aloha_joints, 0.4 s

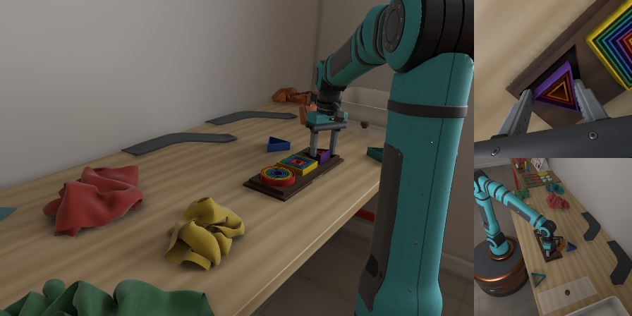R joints 71 3 110 0 68 -21, 258 -564 40, 0 0 -100, 76 65 0, 56. Camera 161 527 462, 29 -87 -39, -94 -33 3
[1.234, 0.044, 1.916, -0.001, 1.183, -0.372, 0.51]

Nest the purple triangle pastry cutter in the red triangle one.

[1.236, 0.046, 1.927, 0.003, 1.166, -0.375, 0.49]
